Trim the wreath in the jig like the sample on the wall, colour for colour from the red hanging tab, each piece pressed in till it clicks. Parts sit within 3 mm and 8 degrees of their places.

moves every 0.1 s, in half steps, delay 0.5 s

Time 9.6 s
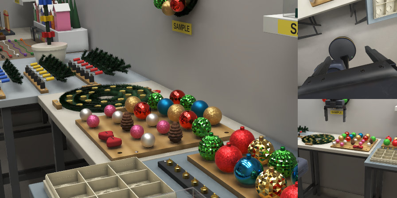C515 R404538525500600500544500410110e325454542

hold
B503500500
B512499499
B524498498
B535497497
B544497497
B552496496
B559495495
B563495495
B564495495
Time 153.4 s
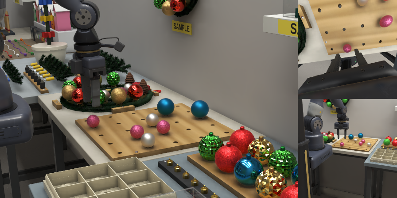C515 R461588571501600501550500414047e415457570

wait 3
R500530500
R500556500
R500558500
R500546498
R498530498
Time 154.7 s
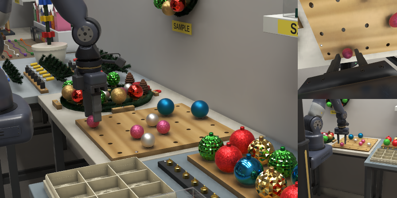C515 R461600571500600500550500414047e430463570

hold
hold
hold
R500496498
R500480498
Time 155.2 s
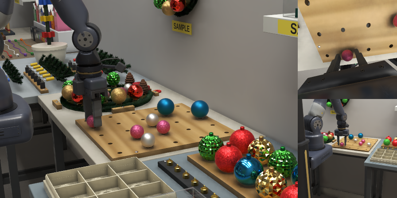C515 R461602571501600500550500414047e431464571

R500460502
R498438512
R494428527
R490440554
R488460581
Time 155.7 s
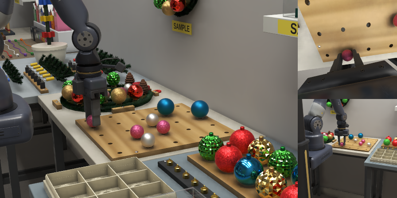C515 R460601571500600500550500414034e431464571

R484476595
R482486598
R484494597
R485498599
R483500602
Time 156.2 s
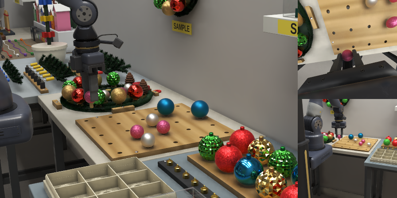C515 R459585583501600500550500414034e411456574

R483502600
R484506597
R484510597
R484514593
R486520583
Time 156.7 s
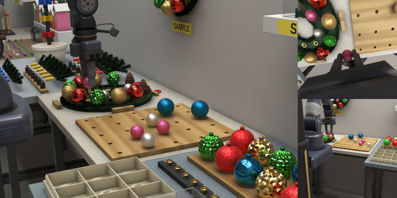C515 R454583610501600500550499414034e410457582

R491526560
R495528535
R496518517
R499506504
hold
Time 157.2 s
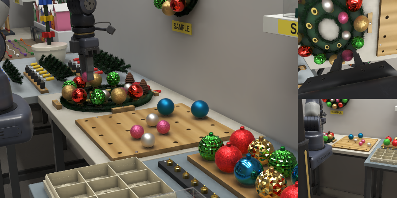C515 R450586636501600500550500414034e414461596

hold
hold
hold
R499498496
hold
hold
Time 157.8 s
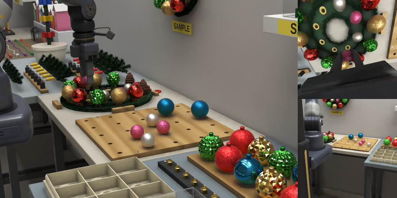C515 R449590641500600501550500414034e416464601

hold
R500522498
R500542498
R500544498
R500534498
R500528498
R500524498
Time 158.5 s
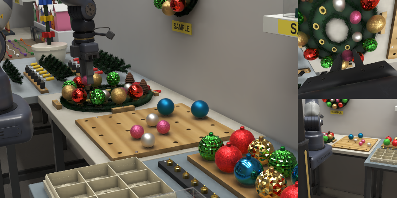C515 R449592641501600501550500414034e417464602

R500516498
hold
R500498498
R500492498
R500490498
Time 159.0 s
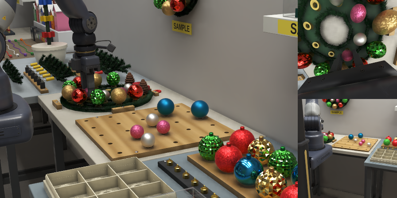C515 R449601641500600501550500414034e421468607

hold
hold
R500496498500500500500
hold
hold
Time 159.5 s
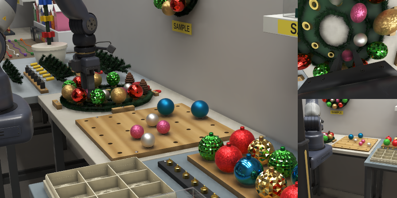C515 R449600641500600500550500414034e421468607

R500500498
R500504498500500500508
hold
R500500500
hold
R500496498
R500480498
R501460494
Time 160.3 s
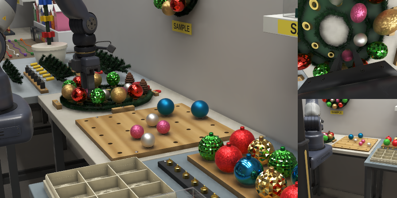C515 R449601641500600500551500414038e422469608

R513446478500502500500
R528440457500504500500
R545452437500506500500
R553470425500508500505
R557484419500508500500
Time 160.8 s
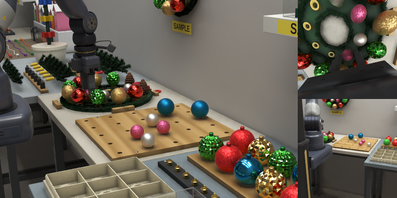C515 R449598641500600500551500414042e419466605

R559490418500508500500
R560494416500508500500
R562498416498508498500
R560500416498508498500
R560502416500508500500
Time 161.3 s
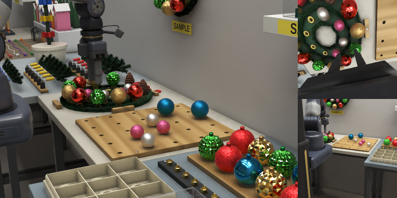C515 R460586626500600500546500411047e418461591

R560500416500510500500
R560500416498508498500
R558502416498508498500
R559504418500508498500
R557506423500508500500
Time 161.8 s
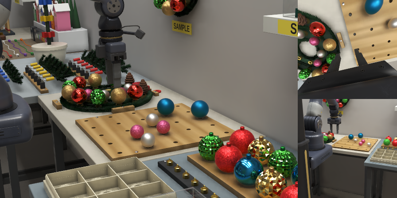C515 R475585605500600500540500408047e424462584

R550506430498508500500
R540510443498508498500
R527512462500506498500
R513508482
hold
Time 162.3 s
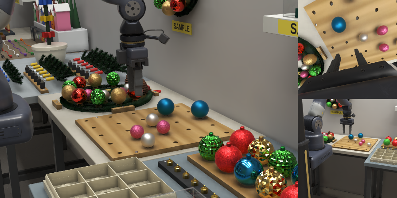C515 R491586582501600501532500405047e433465575

hold
hold
R498500498
R498516498
R500542500
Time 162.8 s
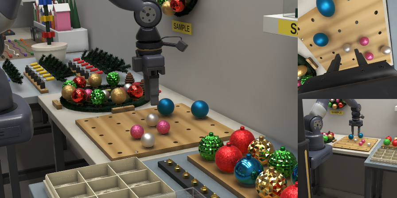C515 R501588569501600500527500404047e440469569

R500556500
R498552500
R498538500
R498522500
R498510500
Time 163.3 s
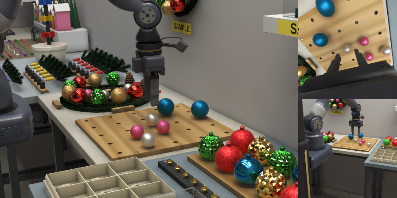C515 R501591569501600500527500404047e443471569

hold
hold
R500498498500500500484
hold
hold
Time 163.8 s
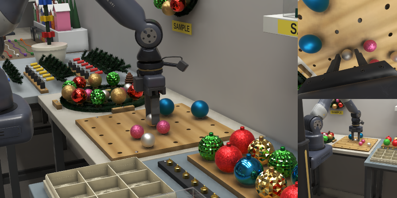C515 R501602569501600500527500404047e449476569

hold
R498496500
R498478500
R496458503
R487440518
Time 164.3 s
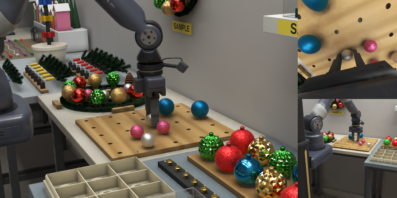C515 R501602569501600500527500404034e449476569

R475430536
R458440559
R447458577
R442474586
R438486588
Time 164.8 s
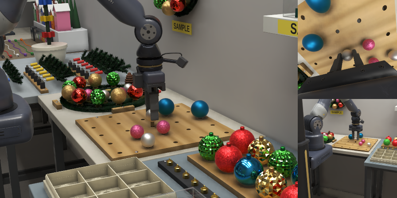C515 R500596570501600500527500404034e443471570

R438494588
R438496588
R440498588
R440500588
R439500590
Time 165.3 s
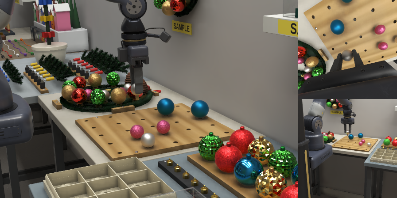C515 R489584587501600500527500404034e431464577

R438500588
R438500588
R440502588
R441504590
R440506588
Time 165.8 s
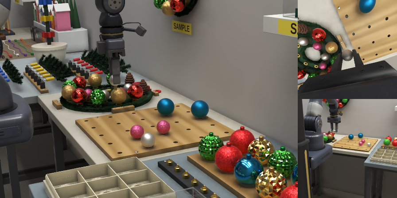C515 R472583611501600500527499404034e421461586

R444512583
R450518574
R466526554
R479528534
R490518514
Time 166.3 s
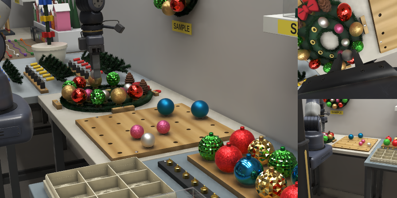C515 R454583638501600500527500404034e414462598

hold
hold
R500522498
R500542498
R500544498
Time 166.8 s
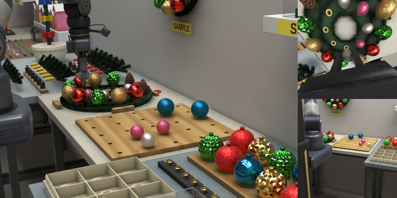C515 R443590654501600500527500404034e414466608

R500534498
R500528498
R500524498
R500516498
hold
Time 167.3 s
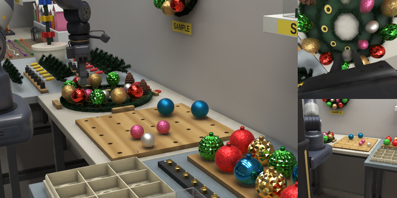C515 R443594654501600500527500404034e416468610

R500498498
R500490498
R500488498
hold
hold
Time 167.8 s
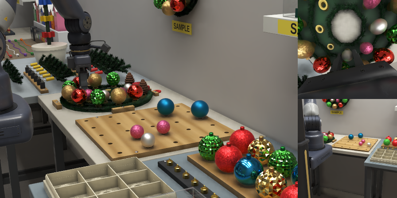C515 R443601654501600500527500404034e418471615

hold
R500500498
R500504498500500500510
R500504498500500500508
hold
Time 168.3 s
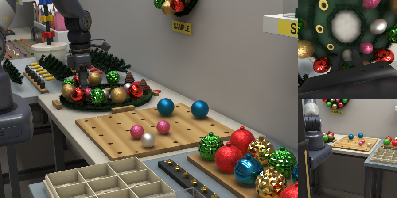C515 R443600654500600501527500404034e418471614

hold
R500496498
R500478498
R501458494
R510444472500502500500
R523440448500504500500
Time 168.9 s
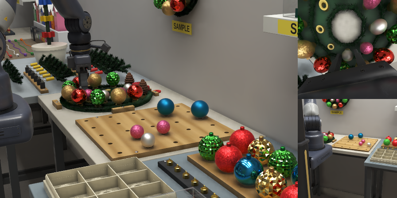C515 R443601654500600501527500404042e418471614

R535452424500506500500
R541470407500506500505
R542484403498506500500
R542490401498506500500
R544496400500506500500
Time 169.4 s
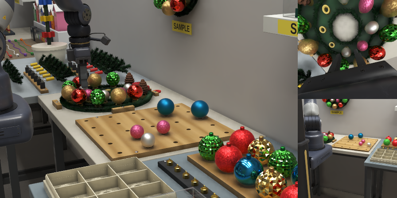C515 R445591650501600501526500403042e415465605

R544498400500508498500
R544500400498508498500
R545500398498506500500
R545502398498506500500
R544500400498506498500
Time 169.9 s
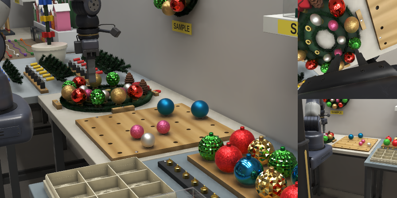C515 R455585627500600500521500402047e415460592

R544500400500506498500
R545500398500508500500
R545502398498508500500
R546502400498506498500
R546502400498506500500
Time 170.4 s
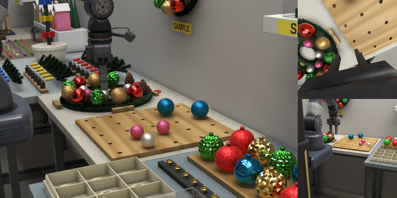C515 R468585597500600500514500401047e419459579

R546502400498506500500
R543506407498506498500
R538508415498506498500
R530512433500506500500
R519514455500504500500
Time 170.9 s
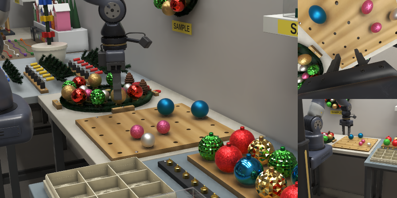C515 R479585573501600501508501400047e425461571

R511510476
hold
hold
R498498500
hold
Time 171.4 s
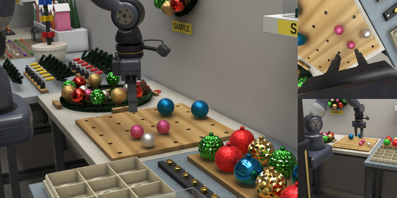C515 R490587549500600501502501400047e433465560

hold
R498500502500502500500
hold
hold
hold
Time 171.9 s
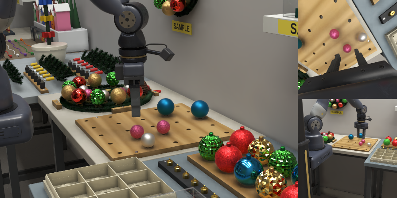C515 R491588546500600500501500400047e435467559

R500528500
R500556500
R498558500
R498546500
R498530500
R500516500
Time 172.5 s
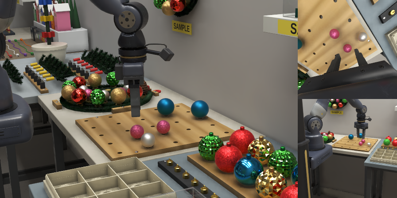C515 R491589546501600500500500400047e435467559

R500504500
hold
R498500500500500500484
hold
hold
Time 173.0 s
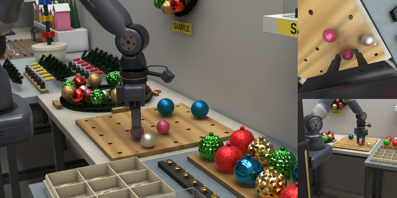C515 R491602546500600500500500400047e444473557

hold
R500494500
R500478500
R498460500
R494440511
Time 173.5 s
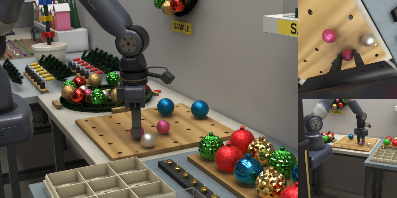C515 R491602546500600500500500400034e444473557

R490428528
R480438556
R471460577
R467478590
R466486594
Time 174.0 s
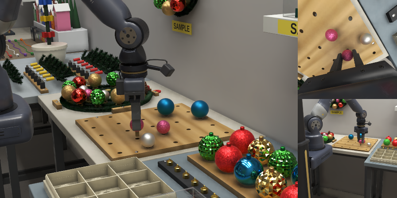C515 R491596547500600500500500400034e441471558

R466492596
R466496596
R466500596
R466500596
R466500594
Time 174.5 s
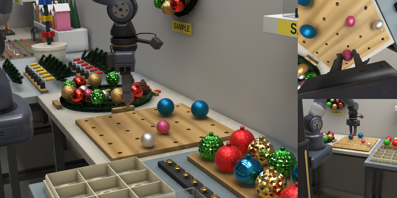C515 R484584566501600500500500400034e428462567

R466500594
R466500596
R468500596
R466500596
R466500596
